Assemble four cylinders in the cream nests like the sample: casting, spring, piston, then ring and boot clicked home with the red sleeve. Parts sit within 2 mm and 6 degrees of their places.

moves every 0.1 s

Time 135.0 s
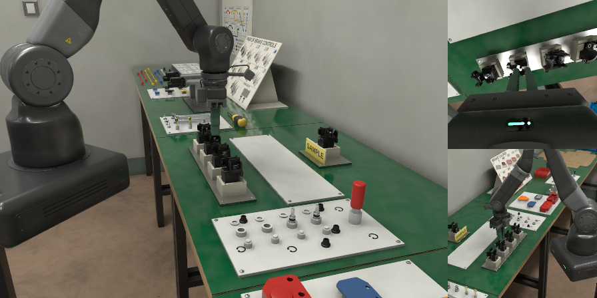C521 R496580490500600500511500401013e452441479

R516494465
R522498455
R523500452
R523500452
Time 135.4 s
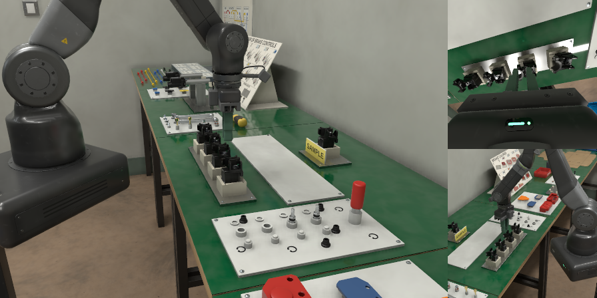C521 R505579473499600500511500401016e457441469

R523499451
R523500451
R523502451
R523505452
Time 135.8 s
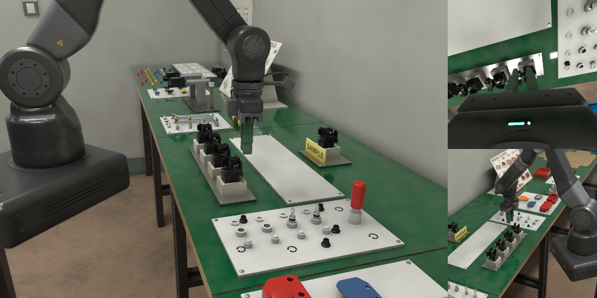C521 R515579451499600500511500401016e465443458

R522507452
R522509453
R522510453
R522510454
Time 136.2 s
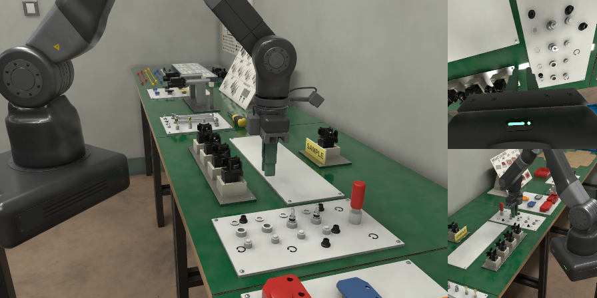C521 R525583430499600500511500401016e474449446

R522509455
R518507462
R512505474
R506502486
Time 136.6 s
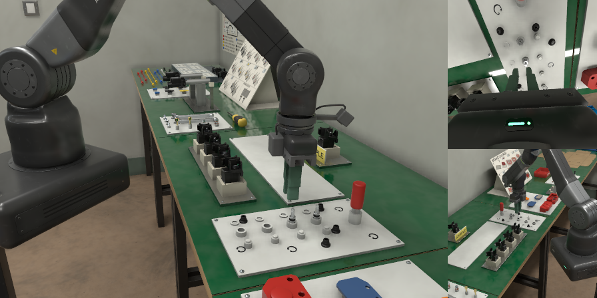C521 R533587413499600500511500401016e481455436

R502500495
hold
hold
hold
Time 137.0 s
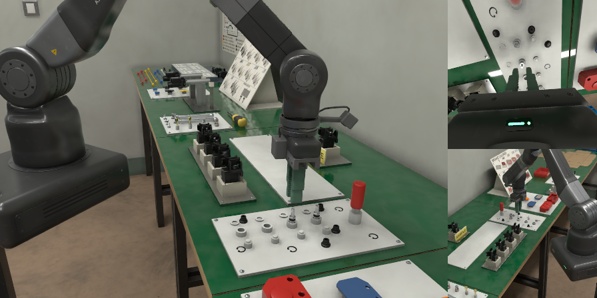C521 R534587412500600500511500401016e481456436

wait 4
R499499501
hold
hold
hold
R499509500
R499517500
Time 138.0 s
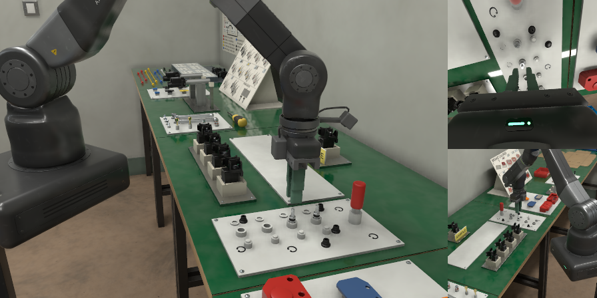C521 R534589412500600500511500401016e482457436

R499518500
R499513500
R499507501
hold
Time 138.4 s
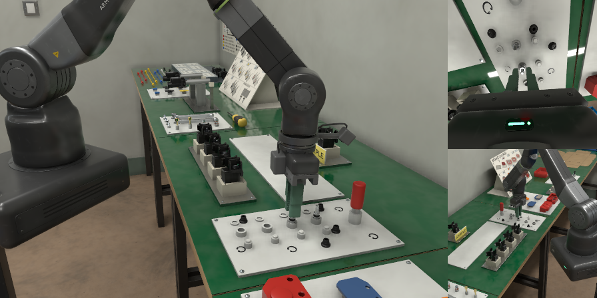C521 R533595412499600500511500401016e485460435

hold
R499499500500500499484
hold
hold
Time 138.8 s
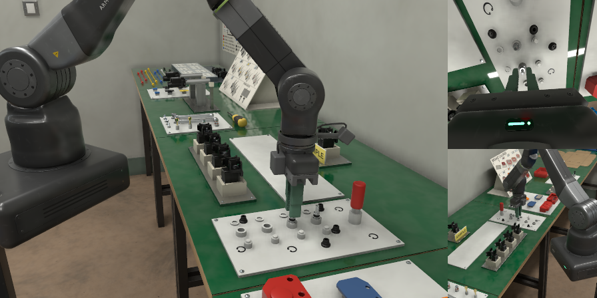C521 R534595412500600500511500401016e485460435

hold
hold
hold
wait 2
R499492500
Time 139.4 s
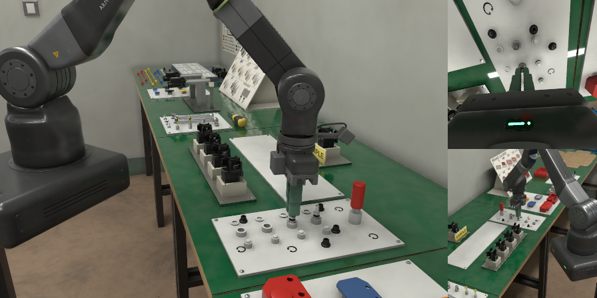C521 R533595412500600500511500401005e485460435

R498484502
R492476512
R485471524499500500500
R480471534498500500500
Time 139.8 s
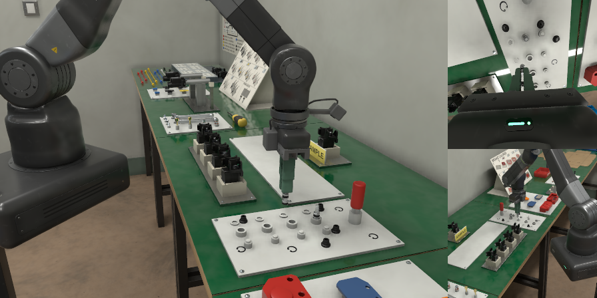C521 R529584419501600499511499401005e478453439

R477475540497500500500
R476477542497500500500
R475477542498500500500
R474481543498500500500
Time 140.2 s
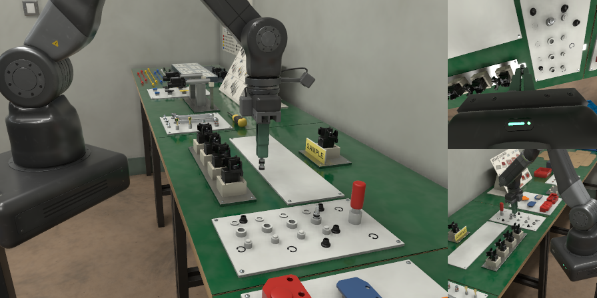C521 R519574438501600494511494401005e465443451

R474486545498500500500
R474493546498500500500
R473498546498500500500
R473499546498500500500
